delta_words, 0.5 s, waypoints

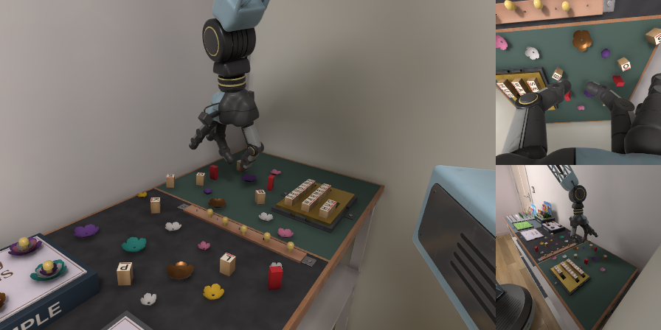R -8 283 741, 11 98 16, -76 -2 65, 25, tips 0 -25 176, 30 124 157, 0 23 178, -30 124 157. Base. Camera 394, 2 37 93, 100 -6 0

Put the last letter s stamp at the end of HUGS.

R left 61 up 16 away 15 ccw 48 tipleft 1 close 1t500500500i500500500m500499500r500500500 B500500500
